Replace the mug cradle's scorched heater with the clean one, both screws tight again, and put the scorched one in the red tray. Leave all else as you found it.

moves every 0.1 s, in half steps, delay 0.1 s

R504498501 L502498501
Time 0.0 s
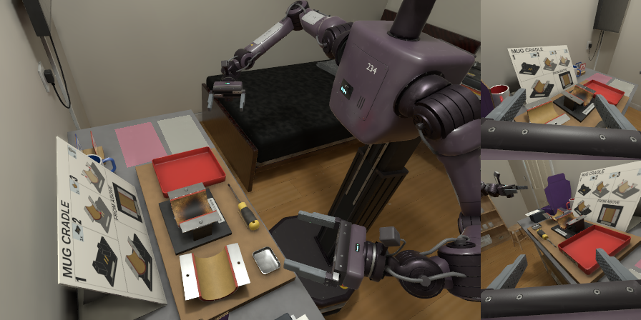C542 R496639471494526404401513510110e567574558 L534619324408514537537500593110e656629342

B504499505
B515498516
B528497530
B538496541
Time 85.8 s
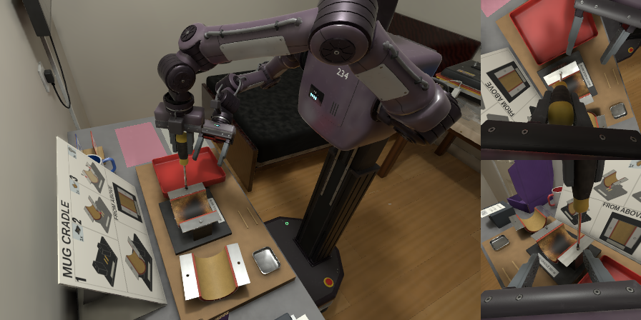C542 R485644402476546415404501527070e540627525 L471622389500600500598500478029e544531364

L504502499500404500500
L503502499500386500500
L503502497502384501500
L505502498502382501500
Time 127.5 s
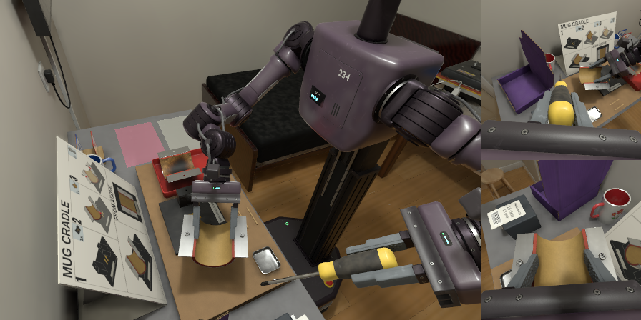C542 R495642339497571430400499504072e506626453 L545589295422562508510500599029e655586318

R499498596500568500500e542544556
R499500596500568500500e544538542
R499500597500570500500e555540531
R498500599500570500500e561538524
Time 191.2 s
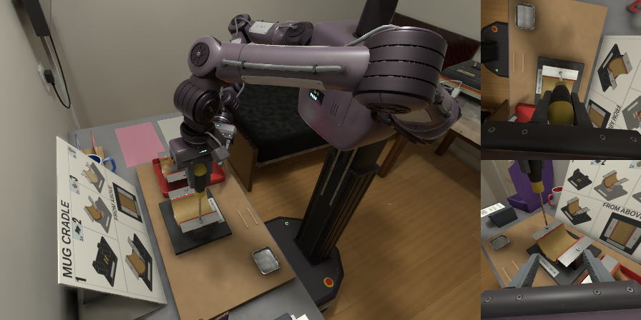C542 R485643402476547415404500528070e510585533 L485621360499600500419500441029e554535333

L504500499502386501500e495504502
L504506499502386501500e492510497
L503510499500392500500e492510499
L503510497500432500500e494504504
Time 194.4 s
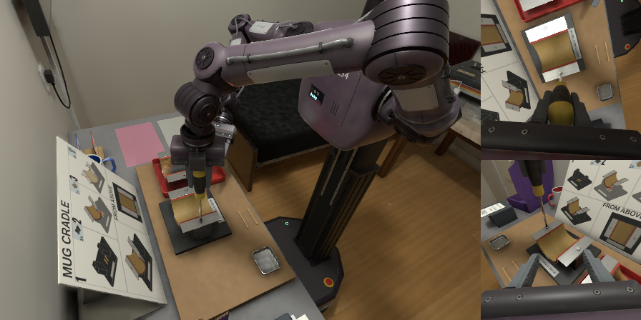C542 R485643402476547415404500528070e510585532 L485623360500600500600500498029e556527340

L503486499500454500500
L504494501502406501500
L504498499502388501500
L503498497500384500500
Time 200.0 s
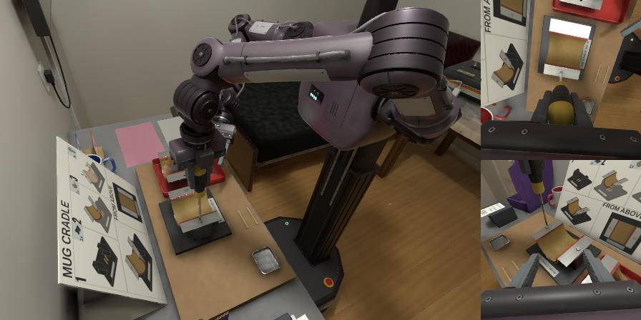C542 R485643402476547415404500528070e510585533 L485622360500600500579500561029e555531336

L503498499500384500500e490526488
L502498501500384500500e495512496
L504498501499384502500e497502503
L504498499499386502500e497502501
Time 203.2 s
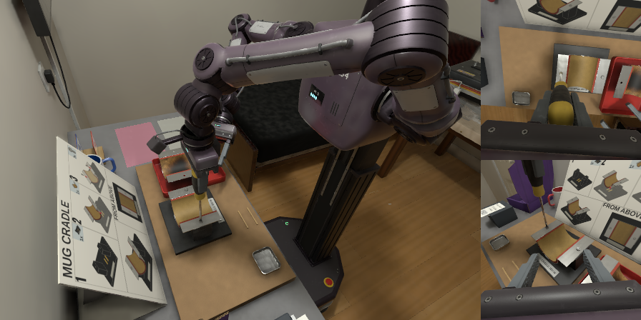C542 R485643402476547415404500528070e510585532 L485623360500600500466500594029e555528340

L503502499499618502500e497500503
L503502499499618502500e497502501
L503502499500616500500e496506499
L503502499500616500500e497502501
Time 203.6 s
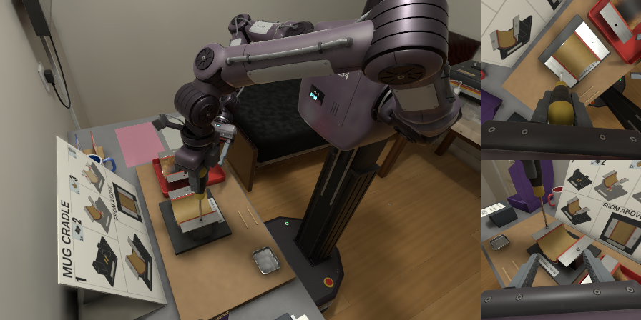C542 R485643402476547415404500528070e510585532 L485623360500600500552500585029e555527340

L503502497502618501500e497502501
L503502499500618500500e496506499
L503500499500608500500e496506501
L503494499500566500500
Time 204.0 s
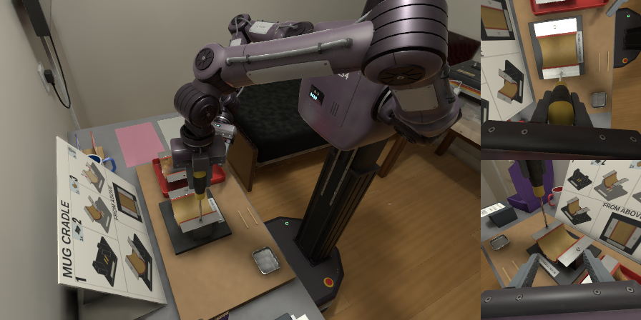C542 R485643402476547415404500528070e510585532 L485623360500600500599500514029e555528340

L503488499502516501500e498506493
L504488499499454502500e492520480
L505494498500406500500
L503498499500388500500
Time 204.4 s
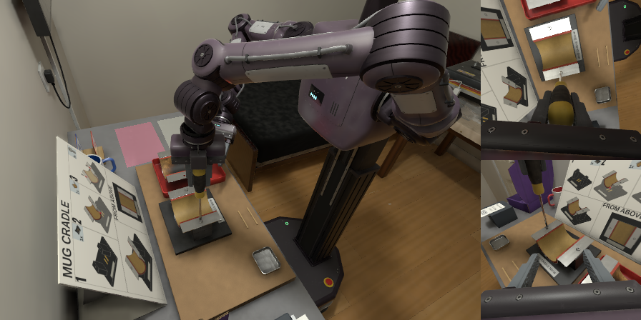C542 R485643402476547415404500528070e510585532 L485622360500600500598500521029e555529338

L503498499500386500500e491522490
L504498499500386500500
L504498499499386502500e493518491
L504500499499386502500e494508498
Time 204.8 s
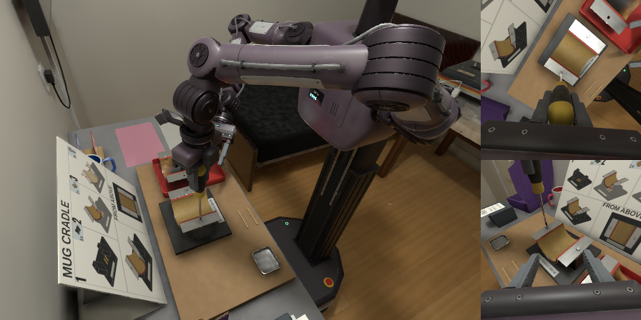C542 R485643402476547415404500528070e510585533 L485622360500600500545500589029e554534334

L503498499502384501500e496500505
L503498499502384501500e495504502
L502498501500386500500e495506502
L504498499500384500500e496502505
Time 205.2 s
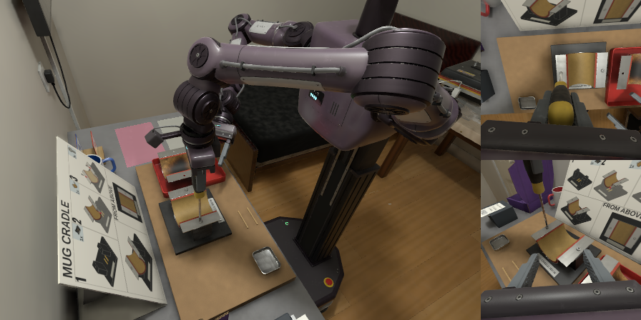C542 R485643402476547415404500528070e510585533 L485622360500600500459500591029e554535333

L504498499500384500500e498498506
L504498499500384500500e497502503
L504498499500384500500e495504502
L503500499500384500500e496500505
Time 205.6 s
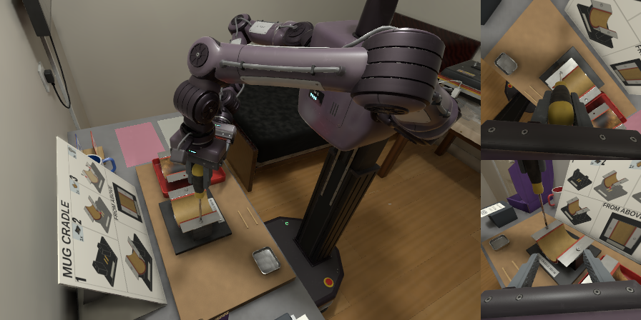C542 R485643402476546415404500528070e510585533 L485622360500600500403500526029e554535333

L503500499500384500500e497502503
L503498499500386500500e497502503
L504498499500384500500e497504501
L504498499500384500500e497504501
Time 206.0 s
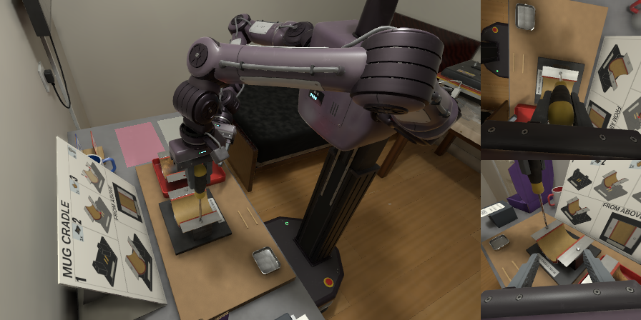C542 R485643402476547415404500528070e510585533 L484622360500600500419500441029e554535334

L504500499500386500500e499500504
L503506499500384500500e494508498
L503512499502392501500e491516495
L503510499502434501500e494510498
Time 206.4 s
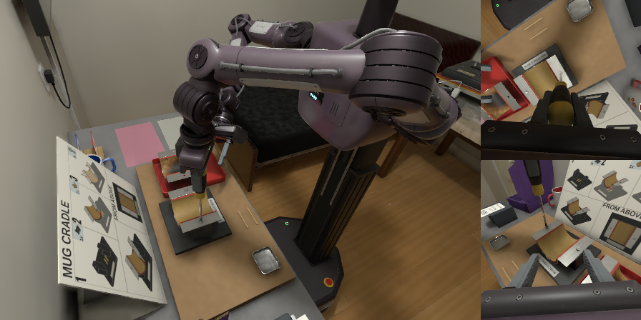C542 R485643402476546415404500528070e510585533 L485623360500600500495500400029e553536333

L505502498500478500500
L504502499
hold
L504502499500510500500
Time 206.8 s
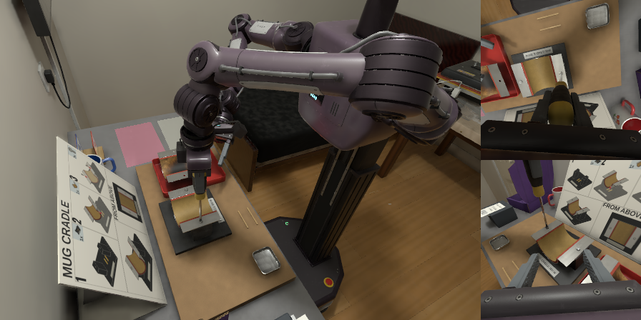C542 R485643402476546415404500528070e510585532 L485623360500600500514500401029e553537332

L504502499500550500500
L503502499500594500500
L503502499500614500500e503476522
L504502499497618501500
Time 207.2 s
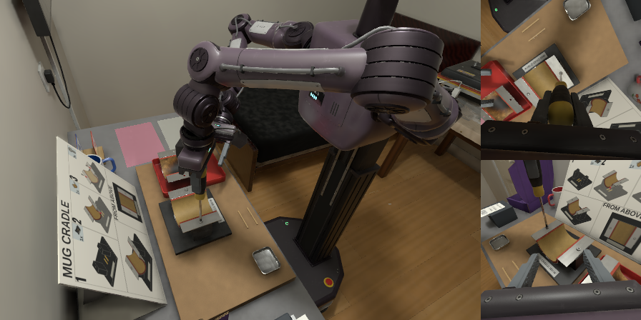C542 R485643402476547415404500528070e510585532 L484623360500600501467500405029e553535334

L504502499497620501500
L503502497498618499500e503476527
L503502497500616500500e501484522
L503502497499618502500e498494512
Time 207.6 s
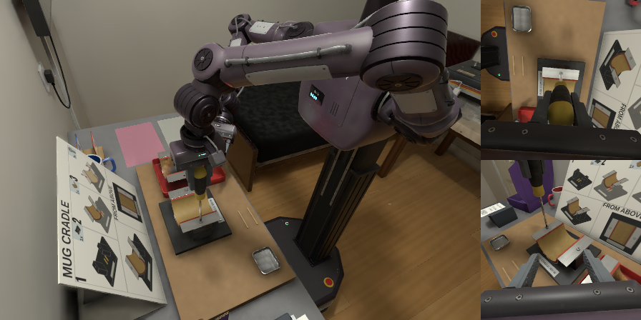C542 R485643402476546415404500528070e510585532 L485623360500600500406500467029e555529338

L503502499497618501500e495500507
L503502499497616501500e495502502
L503502499499616502500e496504501
L503502497500618500500e496504499
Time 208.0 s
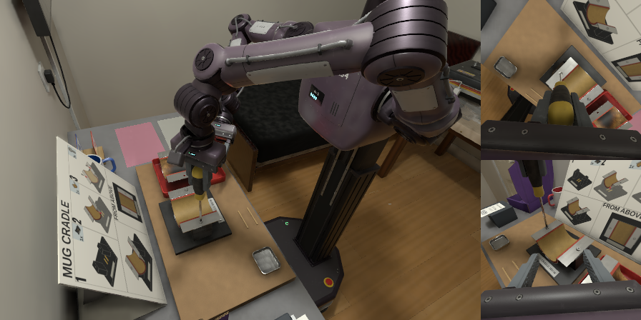C542 R485643402476546415404500528070e510585532 L485623360500600500415500552029e555528340

L503502499500618500500e497502503
L503502499499616502500e497502503
L503502499499616502500e496504501
L503502499499618502500e496504499
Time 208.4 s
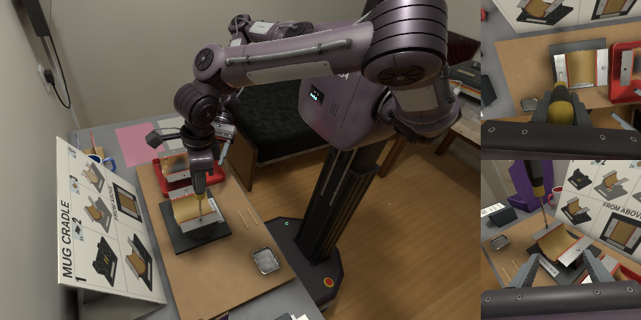C542 R485643402476547415404500528070e510585532 L485623360500600500488500599029e555528340

L503502499500616500500e496506499
L503502499500616500500e497502503
L503502499500618500500e497502501
L503502499500616500500e497502501
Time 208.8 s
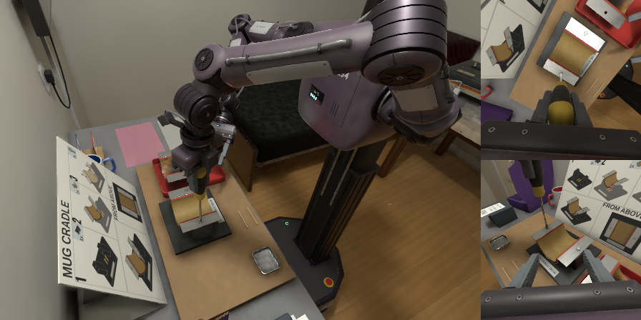C542 R485643402476547415404500528070e510585532 L485623360500600500569500572029e555528340

L503502497500616500500e498504499
L503500499500608500500e497502501
L503494499500568500500
L503488499500516500500e498506495
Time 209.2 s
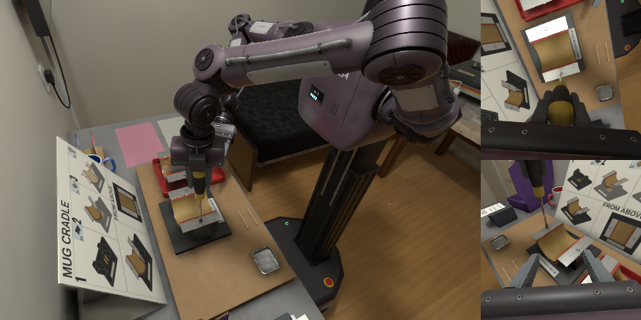C542 R485643402476546415404500528070e510585532 L485624360500600500600500499029e555528340

L504488499499454502500e494522481
L504494499499406502500
L503498497502388501500
L503498499502386501500e490522488
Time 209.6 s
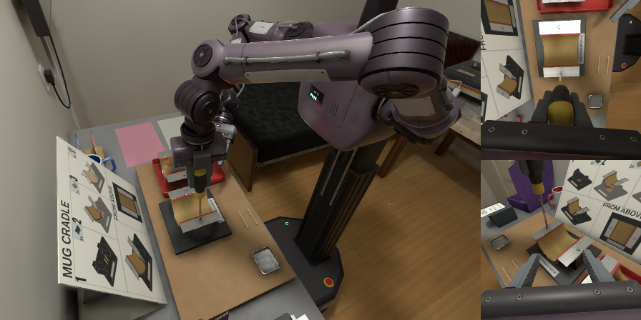C542 R485643402476547415404500528070e510585533 L485622360500600500591501542029e555531337

L504498499500386500500
L504498501500384500500e490520492
L504500499500384500500e494510498
L503498499500384500500e497502503
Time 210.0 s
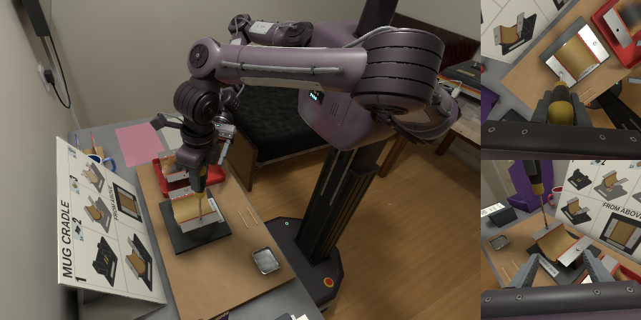C542 R485643402476547415404500528070e510585533 L485622360500600500525500597029e554535333

L503498499500386500500e497502503
L503498499499384502500e497500503
L504498499499384502500e497502503
L504498499500384500500e497504503
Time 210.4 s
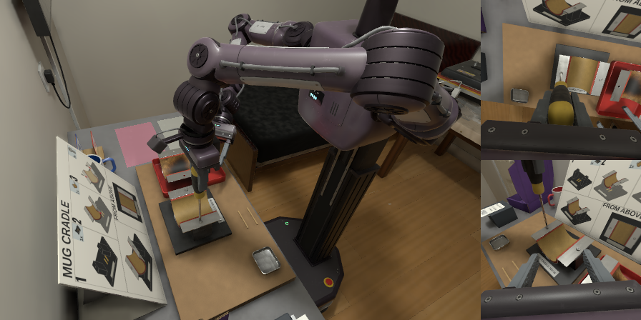C542 R485643402476547415404500528070e510585533 L485622360500600499440500580029e554535333

L503500499502386501500e496500505
L503500499502384501500e497500503
L504498499500384500500e495504502
L504498499500386500500e495504502
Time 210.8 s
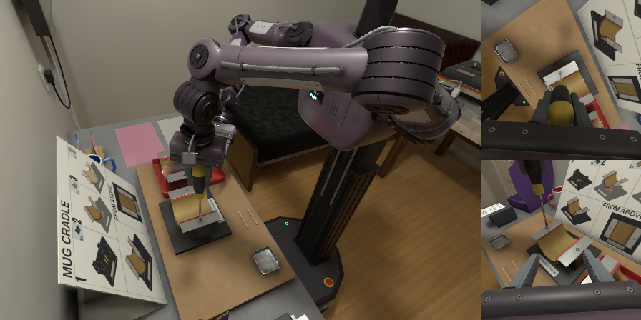C542 R485643402476547415404500528070e510585533 L485622360500600500400500503029e554535333

L503498499500386500500e497502503
L503498499500384500500e496500505
L504498499500384500500e497502503
L504500499502384501500e496506501
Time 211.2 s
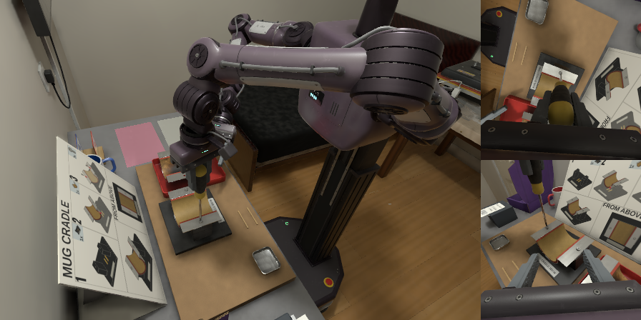C542 R485643402476547415404500528070e510585533 L485622360500600500434500425029e553535333

L504506499502384501500e496506501
L503512499500400500500e493508502
L503510499500484500500e495500507
L504504499500572500500e498492510
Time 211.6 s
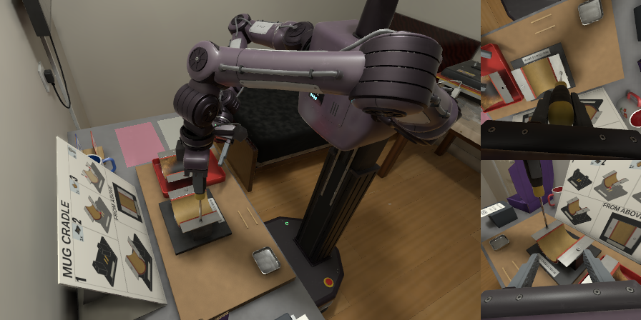C542 R485643402476546415404500528070e510585533 L484624360500600500502500400029e553536333

L504502499500608500500
L504502499500616500500
L504502499500618500500
L504502499498620499500e503476527
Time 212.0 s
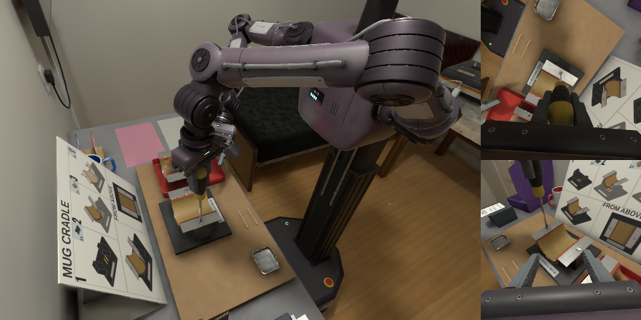C542 R485643402476547415404500528070e510585532 L485624360500600500430500429029e554533335

L504502499498618499500
L504502499500618500500e500488517
L503502497500618500500e496498505
L503502497500618500500e496500505
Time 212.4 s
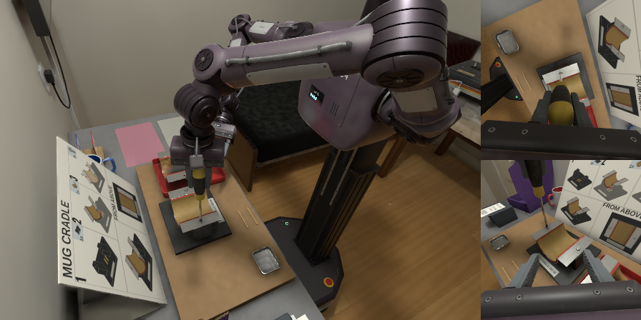C542 R485643402476546415404500528070e510585533 L485624360500600500401500511029e555528339

L503502497499616502500e496500505
L504502499499616502500e497502503
L503502499497618501500e496504501
L503502499499618502500e494506500
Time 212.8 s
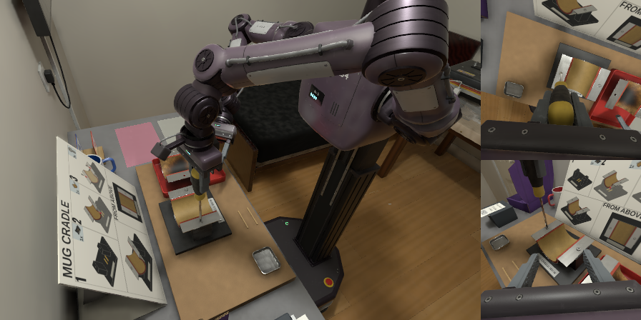C542 R485643402476546415404500528070e510585532 L485624360500600500446500584029e555528340

L503502497500616500500e497502503
L503502499499616502500e497502503
L503502499499616502500e496506501
L503502499499618502500e494506500
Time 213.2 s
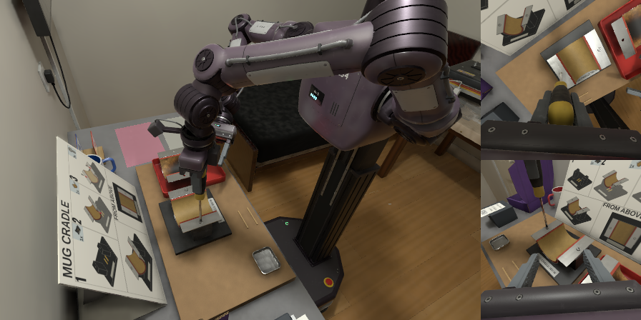C542 R485643402476547415404500528070e510585532 L485624360500600500531500595029e555528340

L503502499500618500500e497500503
L503502499500618500500e497500503
L503502499500618500500e496506499
L503500499500608500500
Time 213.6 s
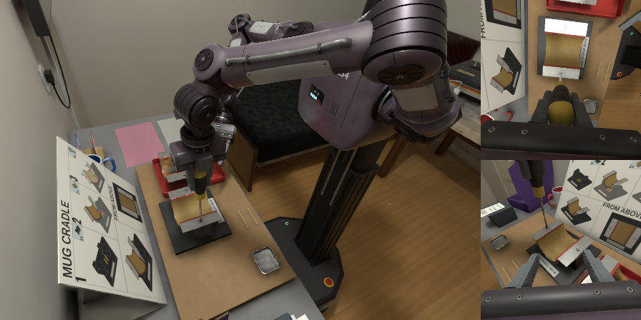C542 R485643402476547415404500528070e510585532 L485624360500600500594500535029e555527340

L503494497500566500500e500502500
L504488499499524502500
L504488499
hold
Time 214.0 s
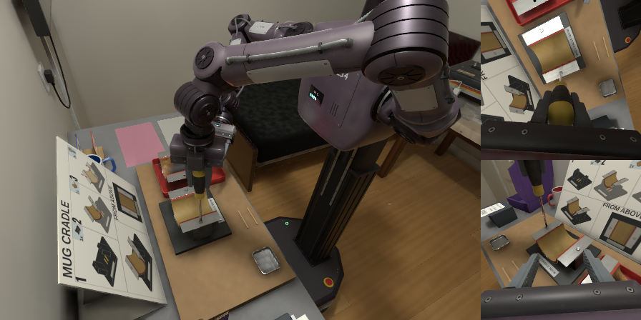C542 R485643402476547415404500528070e510585533 L485623360500600499600500494029e556527340

hold
L503498499
L501498498500492500500
L503498499502450501500
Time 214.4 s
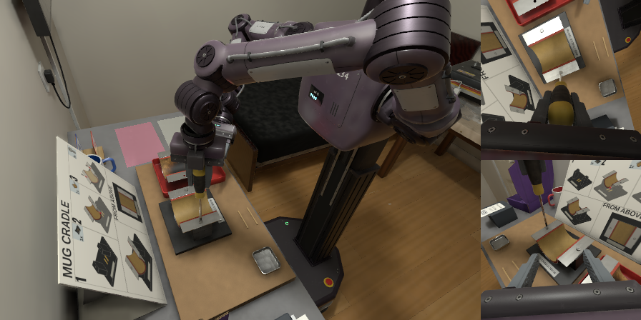C542 R485643402476546415404500528070e510585533 L485622360500600499600500495029e556527340

L504500499502406501500
L503500499500388500500
L503498499500386500500
L503498499500386500500
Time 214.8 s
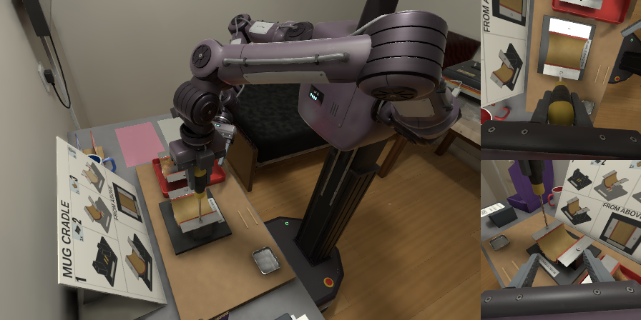C542 R485643402476547415404500528070e510585533 L484622360500600500579500561029e555531336

L504498499500384500500
L504498499500384500500e493512495
L504500499500384500500e498496506
L504498499500386500500e497500503
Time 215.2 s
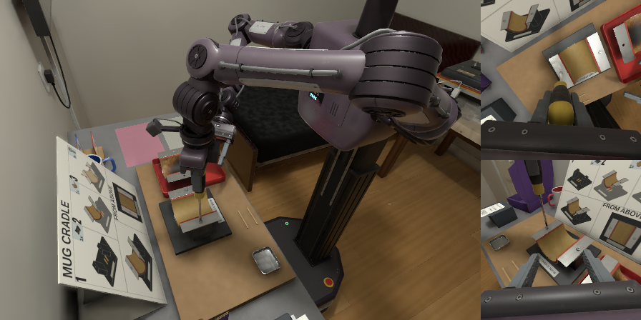C542 R485643402476547415404500528070e510585533 L484622360500600500502500600029e553536333

L504498499500386500500e497504503
L503498499499384502500e498498506
L503500499499384502500e497502503
L503498499500384500500e495504502
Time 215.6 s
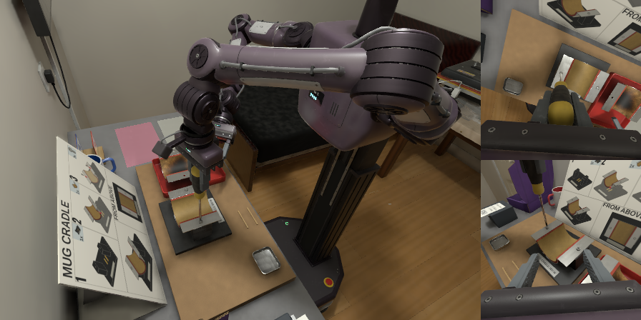C542 R485643402476547415404500528070e510585533 L485622360500600500424500565029e554535333

L503498499502384501500e496500505
L504498499500384500500e497502503
L504498499500386500500e497502503
L503498499500384500500e496500505
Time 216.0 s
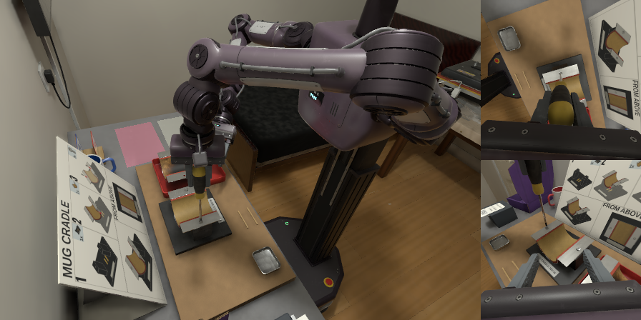C542 R485643402476547415404500528070e510585533 L485622360500600500402500481029e553536333

L504500499500384500500e495504502
L504500499502386501500e497502503
L503500499502384501500e496506501
L503504499500384500500e493506502
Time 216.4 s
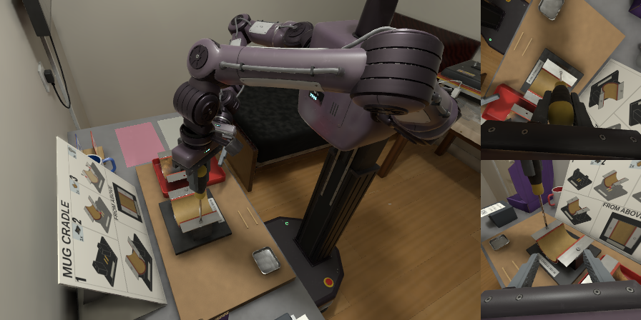C542 R485643402476547415404500528070e510585533 L485622360500600500453500412029e554535333

L504512499500402500500
L504510499500484500500e497504503
L503502499500570500500e501486515
L504502499500608500500
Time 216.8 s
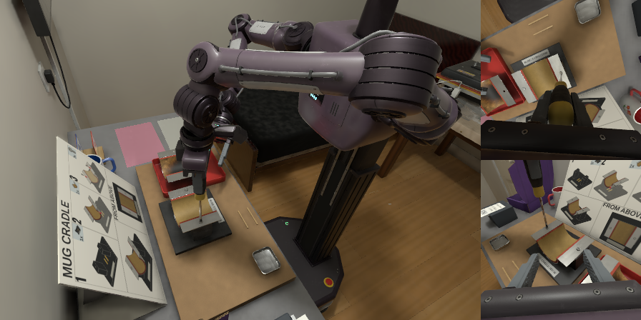C542 R485643402476547415404500528070e510585532 L484624360500600500488500401029e553536333

L504502499500616500500
L503502499500618500500
L503502499500618500500
L504502499499618502500
